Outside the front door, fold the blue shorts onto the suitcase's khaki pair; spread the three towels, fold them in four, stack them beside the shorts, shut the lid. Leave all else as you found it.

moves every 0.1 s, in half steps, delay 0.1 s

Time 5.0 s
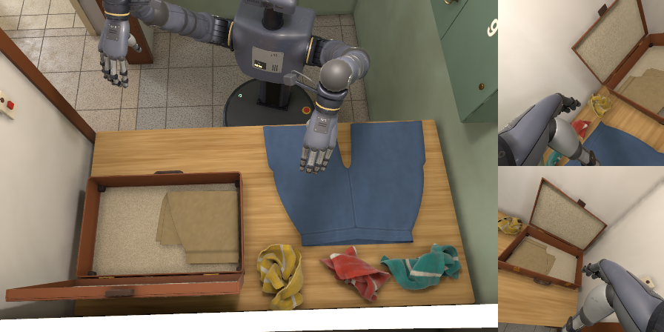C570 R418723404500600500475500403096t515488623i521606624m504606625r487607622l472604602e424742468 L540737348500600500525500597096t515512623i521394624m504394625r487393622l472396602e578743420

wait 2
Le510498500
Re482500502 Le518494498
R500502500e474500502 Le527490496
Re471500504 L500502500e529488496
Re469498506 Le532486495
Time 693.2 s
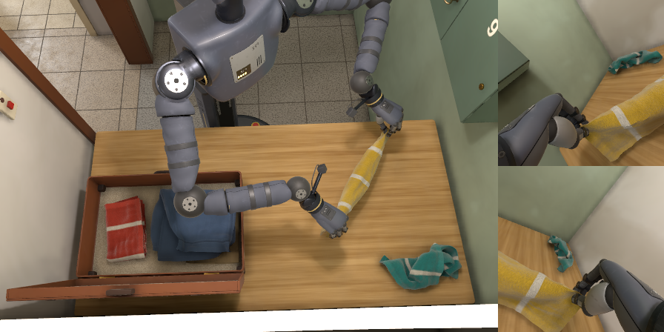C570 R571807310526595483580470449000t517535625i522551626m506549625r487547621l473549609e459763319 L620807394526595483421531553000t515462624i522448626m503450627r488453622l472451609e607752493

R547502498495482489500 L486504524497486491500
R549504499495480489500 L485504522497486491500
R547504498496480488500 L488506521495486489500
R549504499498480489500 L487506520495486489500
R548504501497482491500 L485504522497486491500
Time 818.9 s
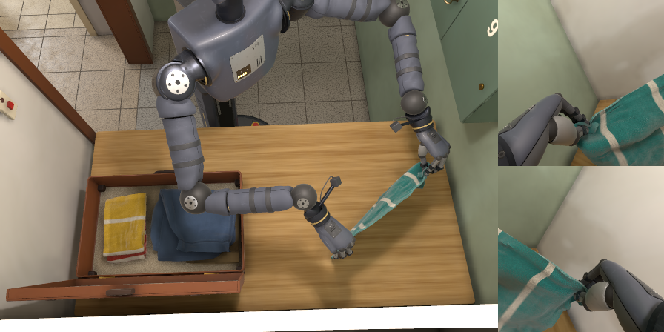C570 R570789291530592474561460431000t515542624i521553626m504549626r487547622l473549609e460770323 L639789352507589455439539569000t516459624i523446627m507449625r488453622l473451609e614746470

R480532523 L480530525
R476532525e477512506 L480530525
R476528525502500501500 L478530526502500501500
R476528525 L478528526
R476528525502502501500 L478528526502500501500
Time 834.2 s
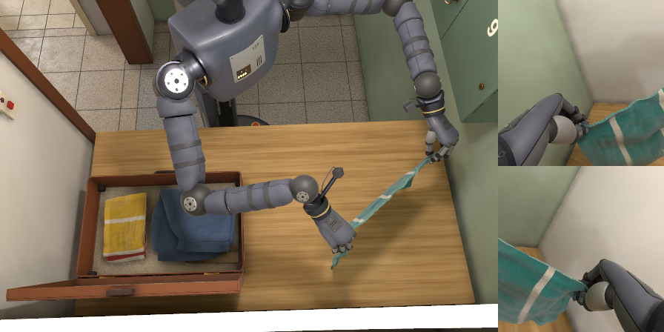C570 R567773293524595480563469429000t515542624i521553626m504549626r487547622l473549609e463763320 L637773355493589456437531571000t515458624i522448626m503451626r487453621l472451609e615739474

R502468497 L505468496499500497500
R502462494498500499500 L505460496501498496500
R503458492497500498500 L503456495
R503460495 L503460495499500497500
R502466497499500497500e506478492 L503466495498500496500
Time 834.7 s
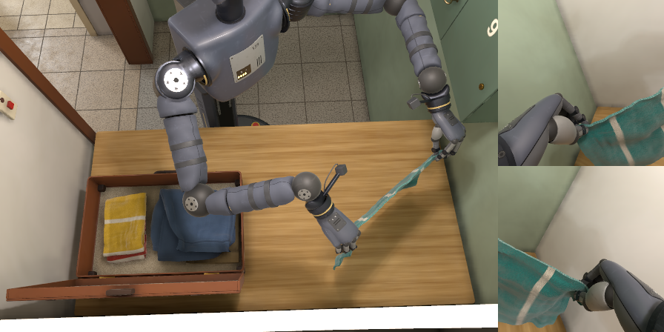C570 R568764292526594478563467429000t515542624i521553626m504549626r487547622l473549609e465760318 L638764354496589456437533571000t515458624i522448626m503451626r487453621l472451609e615736473

R502474497 L502476497
R501488498498500499500 L501486498
R500496500 L500494500501500498500
hold
hold
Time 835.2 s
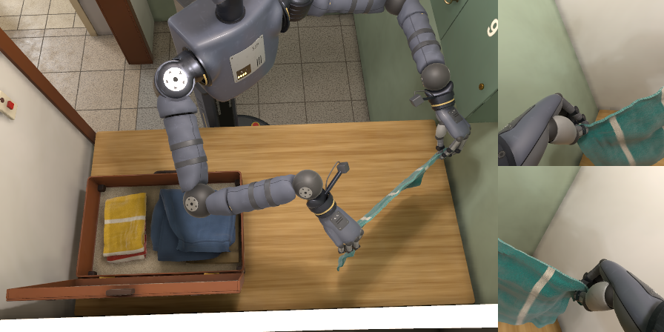C570 R568759291527594478562466430000t515542624i521553626m504549626r487547622l473549609e466757317 L639759353498589455438534571000t515458624i522448626m503451626r487453621l472451609e616735472

hold
hold
hold
hold
hold
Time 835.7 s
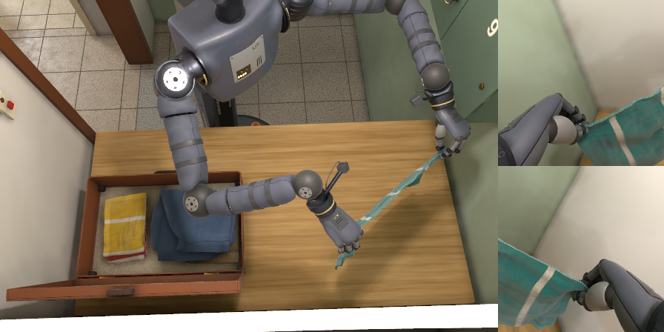C570 R568759291527594478562466430000t515542624i521553626m504549626r487547622l473549609e466757317 L639759353498589455438534571000t515458624i522448626m503451626r487453621l472451609e616735472

hold
hold
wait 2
R502502504500498500500 L495502511500498500500
R507504507500496500500 L492504523
R514508515498492499500 L485506536501496496500
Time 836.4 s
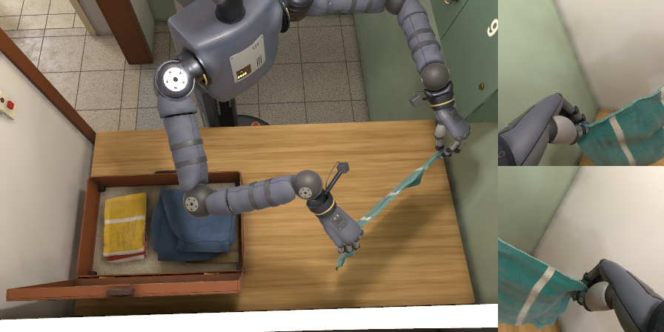C570 R568759291527594478563466430000t515542624i521553626m504549626r487547622l473549609e466757317 L638760354498590455438534570000t515458624i522448626m503451626r487453621l472451609e616735473

R517510518499488497500 L483510547501496496500
R518510520499488497500 L481512550501496496500
R518510520498488499500 L479510549501494496500
R518512520498488499500 L479512549502494497500e489492548
R518512517499488497500 L479512549502496497500e488488550
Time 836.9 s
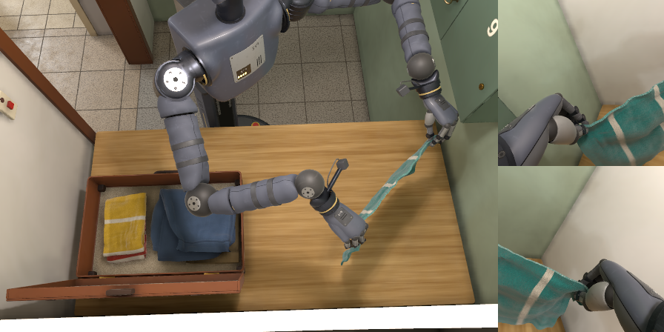C570 R573762296530593480569464437000t515542624i521553626m504549626r487547622l473549609e467758318 L634762366504590456436536568000t515458624i522448626m503451626r487453621l472451609e614735485

R518512517499488497500 L479512549502496497500
R519512518498486499500 L482510548499496497500
R527512518498486499500 L486512546499494497500
R533514520498486499500 L489514545501494498500
R540514520499484497500 L494516542501494498500
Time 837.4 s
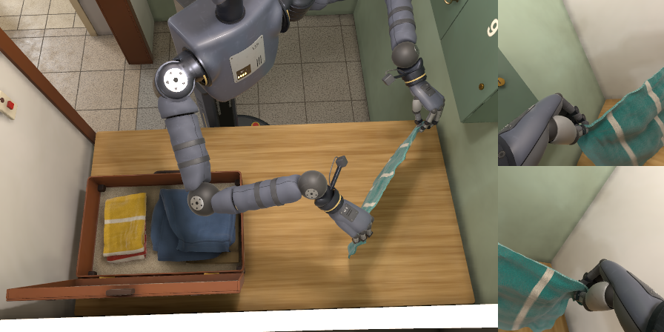C570 R579766301533593483575463446000t515542624i521553626m504549626r487547622l473549609e469760320 L630765379509590457434538565000t515458624i522448626m503451626r487453621l472451609e610733497

R544514517499484497500 L498516539498492499500
R545514519499484497500 L498516539500492500500
R545516519499484497500 L498516539500494500500
R547516520498484499500 L498518539500494500500
R547516520498484499500 L498516539499492497500
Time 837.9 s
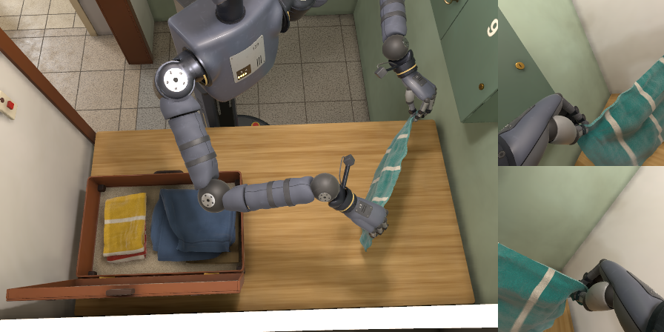C570 R591770306537592487582461458000t515542624i521553626m504549626r487547622l473549609e476761322 L629770390512590457430538560000t515458624i522448626m503451626r487453621l472451609e605731507

R545516519499484497500 L498516539499492497500
R545516519499482497500 L498518539498492499500
R545516519499482497500 L496518538500492500500
R543516519499484497500e531486511 L496518538500492500500
R535520519498486499500 L493520536498494499500
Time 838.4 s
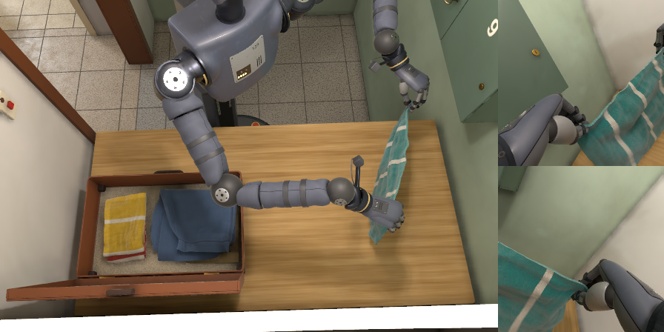C570 R604774311540591493587460472000t516542624i521553626m504549626r487547622l473549609e486759326 L628774401517589458427540555000t515458624i522448626m503451626r487453621l472451609e600727514

R525524520500488500500 L489526534497494501500
R510532521500490500500 L483532532498496503500
R500536522500494500500 L478536529497498505500
R493538522502494501500 L475536526497498505500
R488538521501494503500 L473538525497496505500
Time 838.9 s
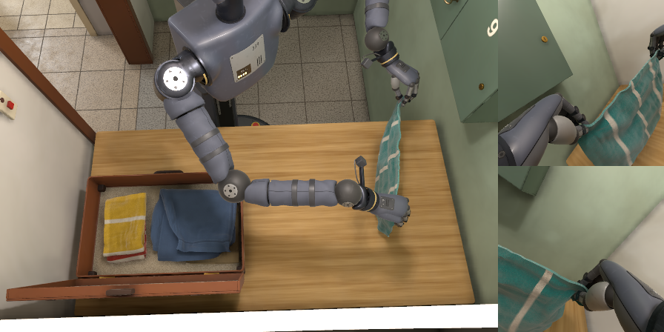C570 R609782317540591496589460481000t516543624i521553626m504549626r487547622l473549609e489760329 L625782410517588456424540551000t515458624i522448626m503451626r487453621l472451609e596723520

R484538520501496503500 L470538523497496505500
R482534517501496503500 L470534519499498504500
R488520511 L481520511
R495508504
hold
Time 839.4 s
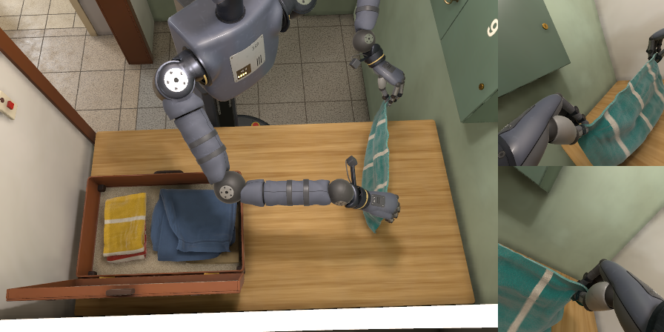C570 R606791322539592498591462484000t516543624i521553626m504549626r487547622l473549609e486765330 L618791415515588455421538548000t515458624i522448626m503451626r487453621l472451609e595723521

hold
R489514505501498503500 L484514506501498503500
R478528512501498506500 L469530513502496504500
R471534514501498506500 L461536515502496504500
R471534514501496506500 L461534515502498504500
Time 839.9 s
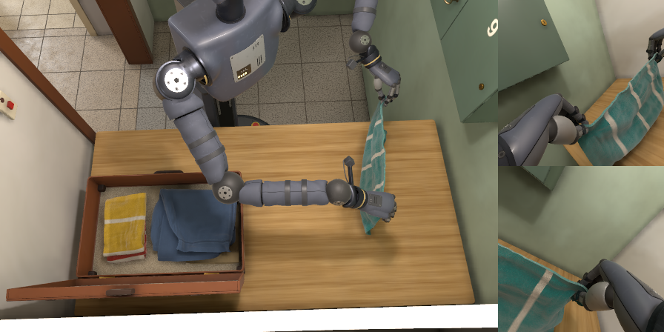C570 R604794323537593499592464485000t516543624i521553626m504549626r487547622l473549609e484767330 L615794416514589456420536547000t515458624i522448626m503451626r487453621l472451609e595723520

R471536514501496506500 L462534518504498505500
R473536515501496506500 L462536518504496505500
R473534515501496506500 L463536516502496504500
R470534516501496506500 L463536516502498504500
R468536515 L463536516502498504500
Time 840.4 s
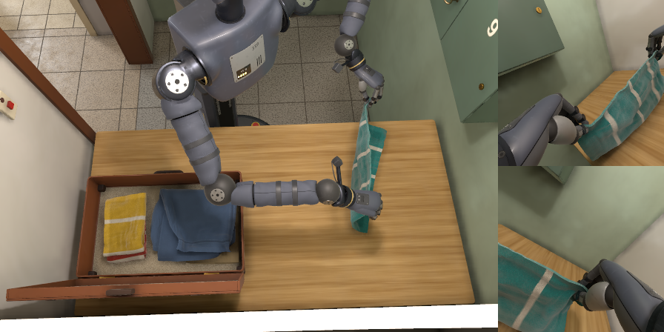C570 R596804327532595501594468487000t516543624i521553626m504549626r487547622l473549609e478771330 L604804421512590458417532546000t515457624i522448626m503451626r487453621l472451609e597727518

R470536516501498503500 L461534515502498504500
R468536515502498504500 L460534516502498504500
R469534518502498504500 L462536518502498504500
R468534515499498504500 L463536516502498504500
R468534515499498504500e474510499 L463534516502498504500
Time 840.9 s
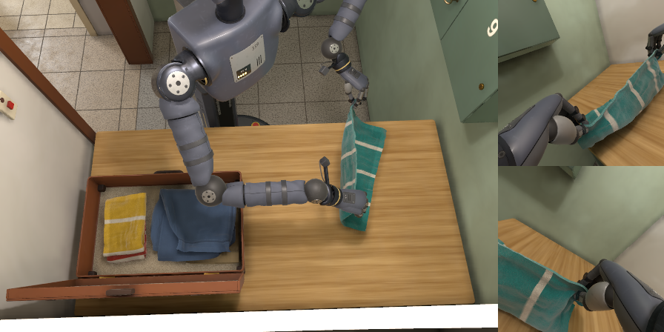C570 R587813332529596502595471489000t516543624i521553626m504549626r487547622l473549609e470776331 L594813425509591460415528545000t515457624i522448626m503451626r487453621l472451609e599733515

R470534516501498503500e474510499 L463534516
R468536515502498504500 L463536516503498502500
R467534516501498506500 L463536516502498504500
R467534516499498504500 L462534518502498504500e505532482
R469534518501498503500 L461534519e505534479
